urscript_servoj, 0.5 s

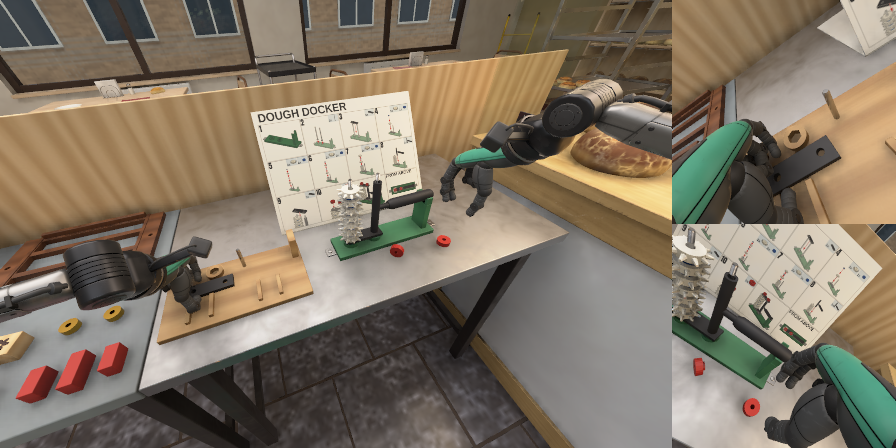R joints 105 47 -81 89 83 -62 13, 649 -150 128, -3 2 -100, 86 50 -1, 42, tips 15 18 124, 23 75 126, 6 76 126, -10 40 66, -22 39 59. L joints 107 97 -106 137 42 -67 85, 449 356 11, 4 -8 -100, -85 -53 0, 24, tips 16 -20 106, 16 -75 108, 7 -43 74, -10 -40 66, -22 -39 60. Torso joints 134. Base. Head 10 24. Camera 214 16 417, 75 16 -64, 17 -98 -5
servoj([1.8308, 0.8176, -1.4139, 1.5509, 1.4468, -1.0863, 0.2325]) # right
rq_move(142) # right
set_thumb([0.015, 0.018, 0.124]) # right
set_index([0.023, 0.075, 0.126]) # right
set_middle([0.006, 0.076, 0.126]) # right
set_ring([-0.010, 0.040, 0.066]) # right
set_little([-0.022, 0.039, 0.059]) # right
servoj([1.8608, 1.6995, -1.8479, 2.3844, 0.7350, -1.1694, 1.4817]) # left
rq_move(190) # left
set_thumb([0.016, -0.020, 0.106]) # left
set_index([0.016, -0.075, 0.108]) # left
set_middle([0.007, -0.043, 0.074]) # left
set_ring([-0.010, -0.040, 0.066]) # left
set_little([-0.022, -0.039, 0.060]) # left
set_torso([0.134])
set_base([0.000, 0.000, 0.0000])
set_head([0.1741, 0.4185])

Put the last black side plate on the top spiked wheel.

set_index([0.023, 0.075, 0.125]) # right
servoj([1.8563, 1.6998, -1.8508, 2.3866, 0.7260, -1.1665, 1.4879]) # left
rq_move(231) # left
set_thumb([0.017, -0.030, 0.106]) # left
set_index([0.018, -0.063, 0.108]) # left
set_ring([-0.011, -0.040, 0.066]) # left
set_base([0.000, 0.000, -0.0004])
set_head([0.1718, 0.4186])
